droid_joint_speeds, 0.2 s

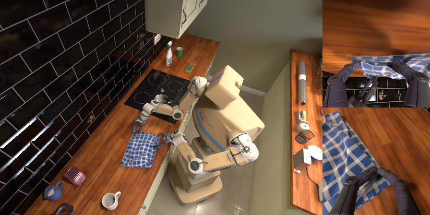R joints 27 -7 27 91 -60 -80 105, 539 -257 949, 58 21 -79, 34 -94 0, 0, tips 0 -6 147, 0 8 148. L joints 56 -7 -89 83 -35 -60 11, 396 -137 926, 56 -41 -72, 58 82 -2, 72, tips 0 45 146, 0 -43 147. Torso joints 590. Camera 625 515 2165, -24 -60 -77, -94 34 3

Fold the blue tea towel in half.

[0.08, -0.17, 0.45, 0.09, -0.34, -0.18, -0.11, 1.00, 0.000, 0.000, 0.000, 0.000, 0.000, 0.000, 0.00, 0.00, 0.00, 0.00, 0.00, 0.00, 0.00, 0.41, 0.000, 0.000, 0.000, 0.000, 0.000, 0.000, 0.000]
